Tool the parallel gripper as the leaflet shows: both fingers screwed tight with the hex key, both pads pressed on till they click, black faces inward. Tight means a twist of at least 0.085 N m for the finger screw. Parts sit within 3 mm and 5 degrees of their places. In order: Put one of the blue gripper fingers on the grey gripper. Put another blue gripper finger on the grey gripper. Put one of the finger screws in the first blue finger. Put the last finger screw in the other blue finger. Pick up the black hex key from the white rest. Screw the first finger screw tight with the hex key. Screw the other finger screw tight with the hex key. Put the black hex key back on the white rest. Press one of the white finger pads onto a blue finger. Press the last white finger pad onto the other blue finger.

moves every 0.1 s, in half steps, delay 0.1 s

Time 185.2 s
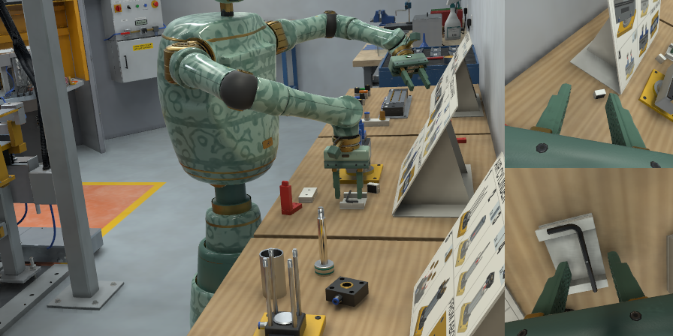C517 R548652673499600500403499526045e486572646 L619606778515556419402501483042e562561876

R502450501504502498500
R506454505509506495500
R511468511517510491500
R517484514525514487500
R521496516531516486500
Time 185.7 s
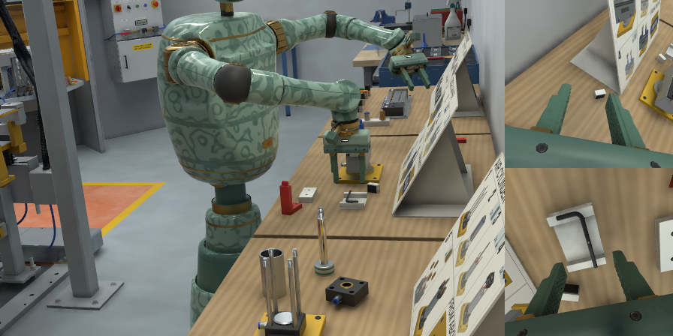C517 R550641674504600507405502530056e483568644 L619606778515556419402501483042e562561876

R523500516532516485500
R522500517532516485500
R522500517531518483500
R522502517532518482500
R523502516534518483500
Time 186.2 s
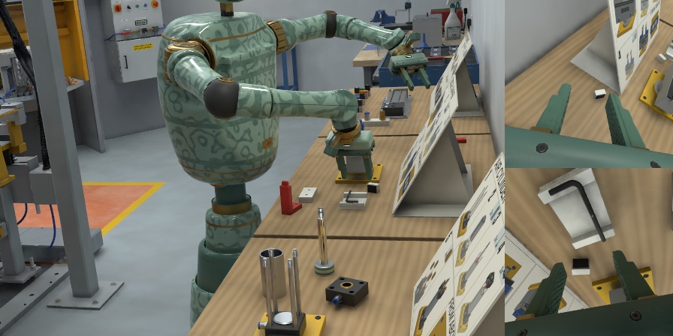C517 R556641679520592533411504545056e476577642 L619606778515556419402501483042e562561876

R523502516534518483500
R522504514531516483500
R517504514528514484500
R513502510521512489500
R508502506513508493500
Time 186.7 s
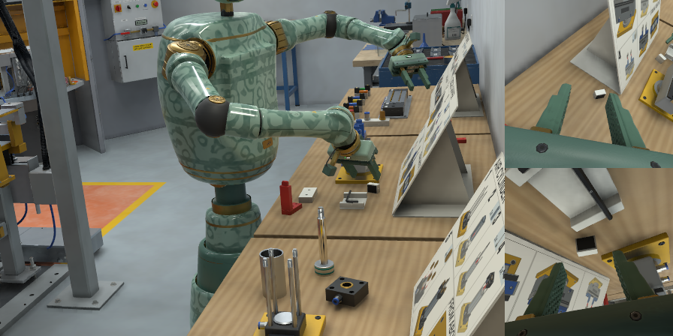C517 R562642682539576552419501559056e470587642 L619606778515556419402501483042e562561876

R505500504508504496500
hold
hold
hold
R502506504
